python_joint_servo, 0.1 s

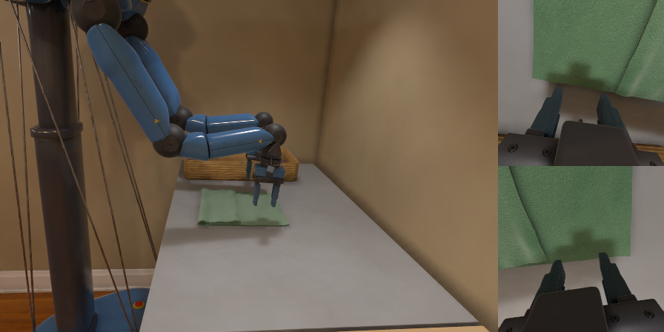R joints -10 22 77 1 -103 -80, 549 -129 876, -7 0 -100, 100 0 -7, 50. L joints -10 24 75 1 -103 -80, 555 127 877, -7 0 -100, -100 1 7, 50. Torso joints 742. Base. Camera 342 -1161 1306, 14 95 -28, 99 -12 6
right.servo_j([-0.177, 0.390, 1.344, 0.014, -1.801, -1.391])
right.gripper.move(0.050)
left.servo_j([-0.180, 0.413, 1.310, 0.010, -1.794, -1.397])
left.gripper.move(0.050)
torso.move(0.742)
base.move(0.000, 0.000, 0.000)

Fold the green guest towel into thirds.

right.servo_j([-0.169, 0.451, 1.256, 0.003, -1.709, -1.400])
left.servo_j([-0.175, 0.474, 1.220, -0.002, -1.698, -1.404])
